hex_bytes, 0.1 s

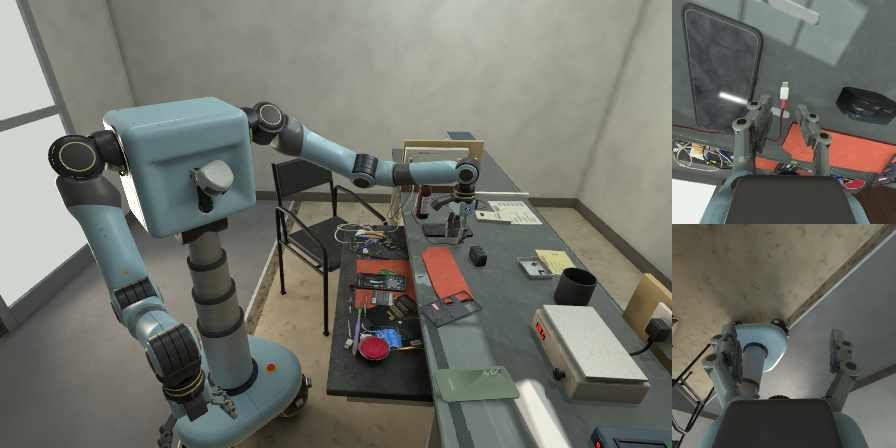R -271 699 417, -1 100 1, -76 0 -65, 104. L 383 629 1008, 0 100 0, 25 0 -97, 32. Camera 732, -1 49 87, 100 1 0

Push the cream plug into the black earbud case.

8008008008008008000007F97F481F800800800B23
